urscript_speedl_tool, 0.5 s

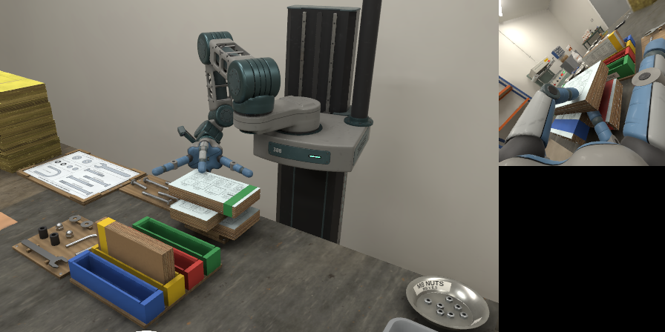R -121 510 1057, 2 7 -100, -3 100 7, 27, tips 0 -21 158, 124 0 138, 0 26 158, -124 0 138. Base. Camera 620, 0 41 91, 100 -1 0

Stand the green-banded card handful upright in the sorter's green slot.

speedl(in_tool([0.000, -0.004, -0.001, 0.01, 0.00, -0.01]), a=5)
rq_move(241)
set_thumb([0.000, 0.036, -0.026])
set_index([-0.018, 0.000, 0.014])
set_middle([0.000, -0.070, -0.042])
set_ring([0.016, 0.000, 0.014])
set_base([0.000, 0.000, 0.000])
